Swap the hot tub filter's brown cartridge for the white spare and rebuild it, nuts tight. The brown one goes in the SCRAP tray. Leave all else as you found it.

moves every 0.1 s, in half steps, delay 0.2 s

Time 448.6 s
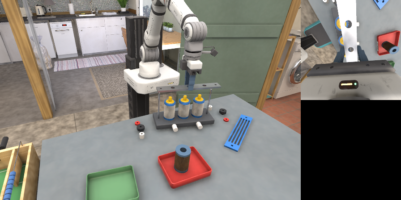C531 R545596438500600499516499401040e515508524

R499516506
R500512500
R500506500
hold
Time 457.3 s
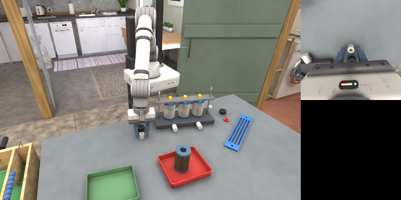C531 R494648411500600501401500484038e497535487

hold
R500500500500500500462
hold
hold
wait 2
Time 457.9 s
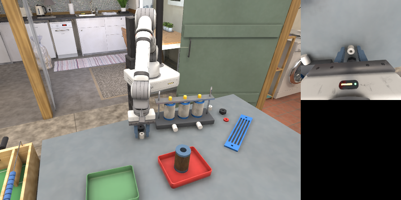C531 R494648411500600501401500484032e497535487

hold
R500496502
R500480502
R502458502
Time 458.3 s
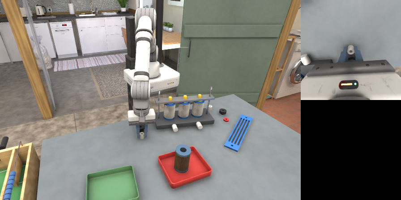C531 R494648411500600501401500484021e497535487

R507428511
R512408519
R522400530
R529400539500500500500
